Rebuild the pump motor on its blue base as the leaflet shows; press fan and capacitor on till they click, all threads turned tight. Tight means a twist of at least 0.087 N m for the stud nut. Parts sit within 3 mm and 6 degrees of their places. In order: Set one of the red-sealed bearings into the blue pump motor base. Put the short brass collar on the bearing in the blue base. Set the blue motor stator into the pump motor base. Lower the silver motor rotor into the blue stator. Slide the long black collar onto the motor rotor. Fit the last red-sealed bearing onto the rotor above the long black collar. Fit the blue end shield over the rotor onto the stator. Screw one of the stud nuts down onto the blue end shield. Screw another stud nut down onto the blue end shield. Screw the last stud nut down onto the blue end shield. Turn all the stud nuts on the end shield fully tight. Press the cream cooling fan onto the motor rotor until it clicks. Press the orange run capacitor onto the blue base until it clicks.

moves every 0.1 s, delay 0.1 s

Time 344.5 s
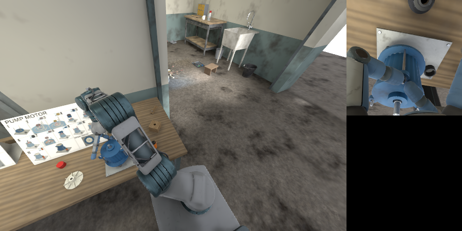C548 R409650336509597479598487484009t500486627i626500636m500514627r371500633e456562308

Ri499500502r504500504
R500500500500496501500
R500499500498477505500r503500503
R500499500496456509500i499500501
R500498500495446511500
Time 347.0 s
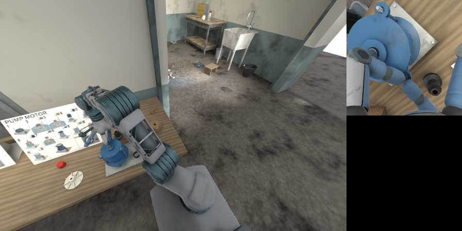C548 R408650336510597479466523591003t500487628i625500638m500509628r376500638e458560314

Rt500509492i493500506m500491489r507500506
R500500500t500509492i493500506m500489488r507500506
Ri493500505r507500505
Rt500507495i493500505r507500505
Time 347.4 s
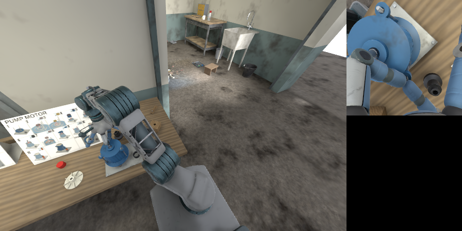C548 R408650336510597480466522591000t500491626i618500643m500510627r383500644e458560314

Rt500506496i504500496m500488488r496500496
Ri508500493r492500493
Rr491500493
Ri508500493r492500493
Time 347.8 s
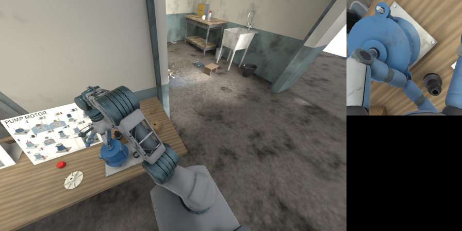C548 R408650336509597480466522591000t500491626i620500641m500510628r381500642e458560314

Rr494500495
hold
Ri501500499
Rr499500499
Rr498500498
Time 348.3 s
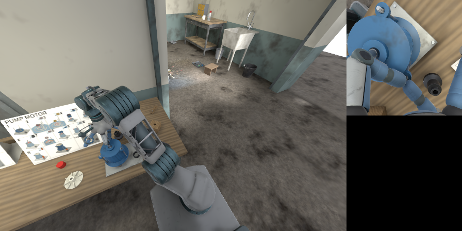C548 R408649336509597480466522591000t500491626i626500636m500510628r373500635e458560314

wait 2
R500501500502524495500r499500499
R500501500505548490500r499500499
R500501500506558488500
R499501500505559488500r499500499
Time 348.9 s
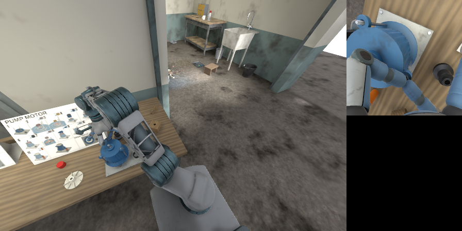C548 R408649336509598480510519598000t500491626i626500636m500510627r371500634e458560313

R499502501505560488500
R499502501506560487500
R499501501506559487500
R499501502505555488500t500506495
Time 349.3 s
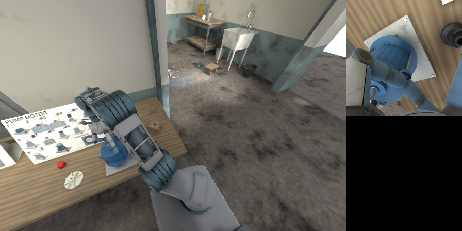C548 R408649336510598480582504557000t500491626i626500636m500510627r371500633e457561310

R500501502503536493500
hold
R500501502500503500500t500506496
hold
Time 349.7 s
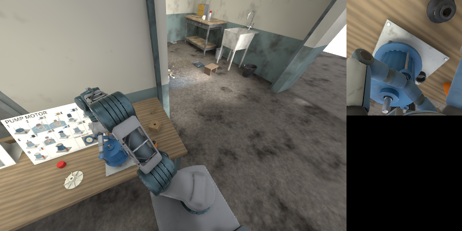C548 R408649336509597480598494518000t500491626i626500636m500510628r371500633e456562309

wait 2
Rt500503498m500494494
Rt500500499m500500499
Rt500498500m500502500
Rt500495500m500505500
Rm500505500
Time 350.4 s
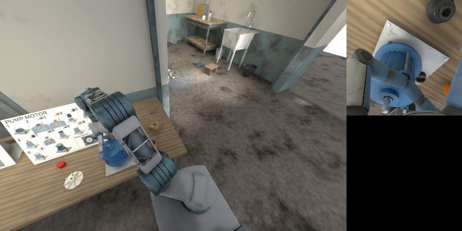C548 R408650336509598480598495518000t500491625i626500636m500510628r371500633e456562309

Rt500496500
Rt500498501i499500501r502500502
Rr503500503
R500496500t500499501i499500502r504500504
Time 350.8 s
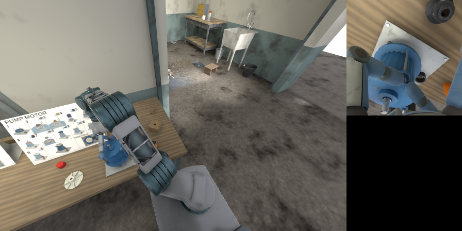C548 R408650336509597479598495518011t500486626i626500636m500515628r372500634e456562309

R500489500t500499501
R500483500502500500500i499500501r502500502
R501479500504500501500
R500474499507500503500r501500501
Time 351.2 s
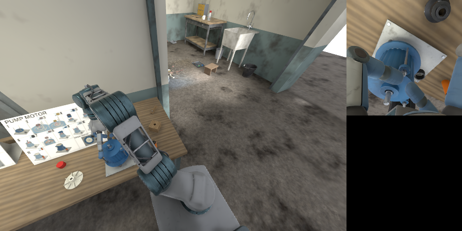C548 R408645336509598481598494517012t500485627i624500638m500515628r375500637e457561308

R500469500511500505500
R500468500512500505500
R500472500510500505500
R500482500507500503500
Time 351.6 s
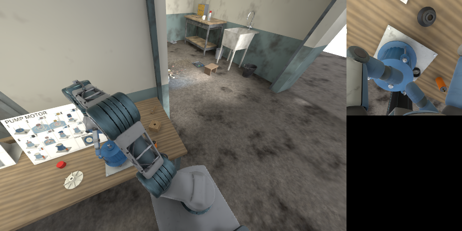C548 R408632337502600495599499517012t500485627i624500638m500515628r376500638e463555299

R500492500
R500498500
hold
hold
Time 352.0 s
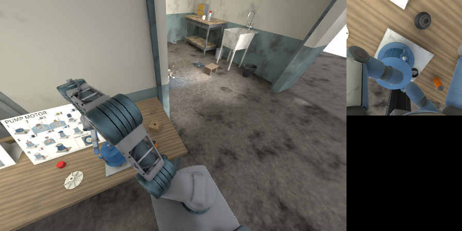C548 R408629337500600500599500517012t500485627i624500638m500515628r376500638e466553294

R507505513500491500500
R515511527500481500500
R520517542500473500500
R521520550500468500500
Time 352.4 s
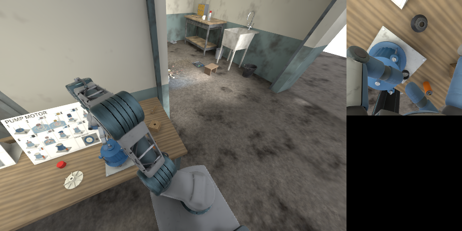C548 R412632344500600500594500534012t500485627i624500638m500515628r376500638e466553298

R521523553500465500500
R521524554500464500500
R523524553500465501500e501511537
R524524552501465501500
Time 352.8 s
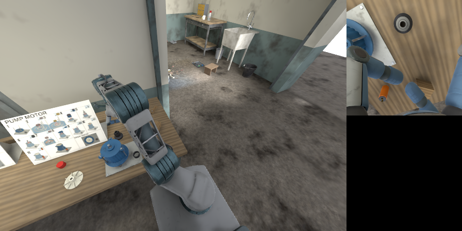C548 R421642366501600499565500576012t500485627i624500638m500515628r376500638e467556313

R526523552501465501500
R527523551501465500500
R529523550500465500500
R529523549500464500500
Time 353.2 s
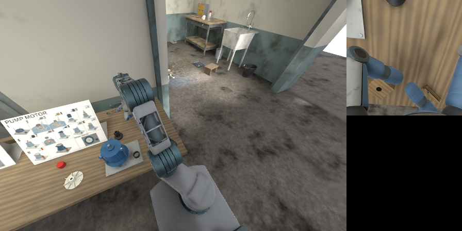C548 R432652388500600500520500598012t500485627i624500638m500515628r376500638e469562329

R531522549501464500500
R532522548501465501500
R532522547501465501500
R532521546501466500500
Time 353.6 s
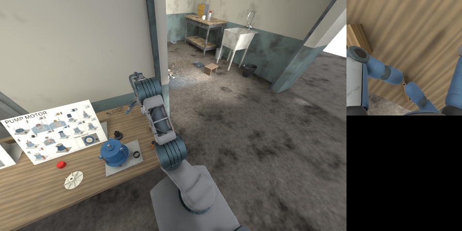C548 R445661409500600500469500595012t500485627i624500638m500515628r376500638e474570346

R526517539500472500500
R518512530500479500500
R509506516501488500500
R503502506
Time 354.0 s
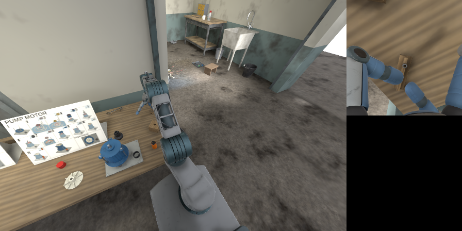C548 R454668424500600499436501577012t500485627i624500638m500515628r376500638e480581360

hold
hold
hold
R498512500500500500500
R497524500500499500500
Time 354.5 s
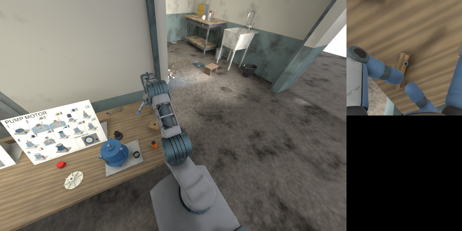C548 R455668424500600500435500576012t500485627i624500638m500515628r376500638e481581361

R497527500
R499522500
R500519500
R500517500
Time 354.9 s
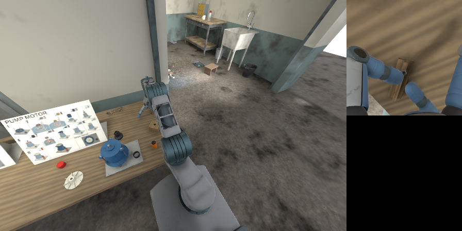C548 R454678424500600500435500576012t500485627i624500638m500515628r376500638e480586363

R500510500
hold
R500500500
hold
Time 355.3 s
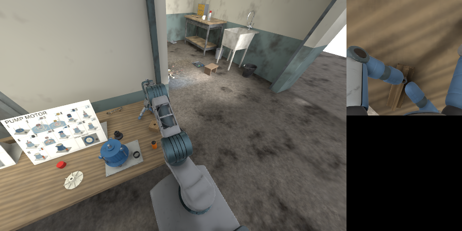C548 R454683424500600500435500576012t500485627i624500638m500515628r376500638e479588364

hold
Rt500505500m500495500
hold
Rt500505500m500495500
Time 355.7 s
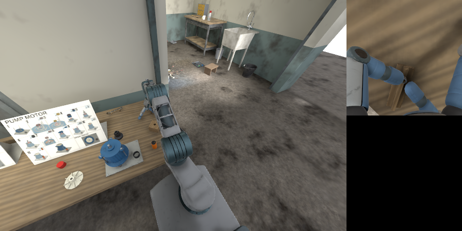C548 R453683424500600500435500576007t500487627i624500638m500513628r376500638e479588364

Rt500505500m500495500
Rt500500499m500499499
Rt500501498i496500504m500497497r504500504
Rt500501497i493500506m500497496r507500506
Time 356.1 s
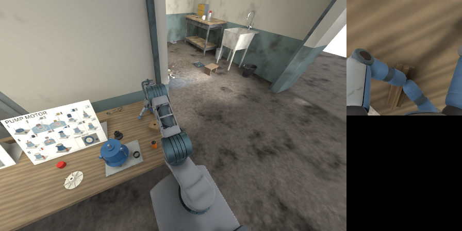C548 R453682424500600500435500576002t500490628i624500638m500511628r376500638e479588364

Rt500503498m500496497
Ri493500505r507500505
Ri493500505r507500505
Ri493500505r507500505
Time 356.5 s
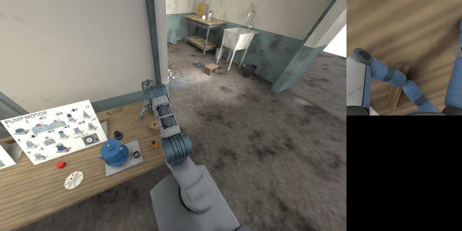C548 R453682424500600500435500576002t500490627i616500645m500511628r384500645e479588364

Ri504500497r498500498
Ri504500497r496500497
hold
Ri504500497r496500497
